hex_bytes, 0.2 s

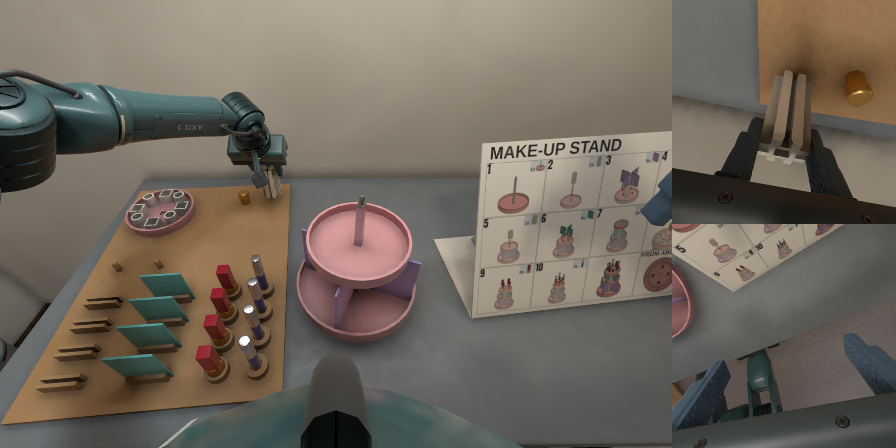R 351 179 191, 1 100 -1, 99 -1 -16, 110. L -158 408 589, 1 87 50, -100 0 1, 39. Base. Camera 499, 0 70 71, 100 0 0

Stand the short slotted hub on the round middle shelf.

8008008008008008000007507E969280D7FA81CBB3800800800
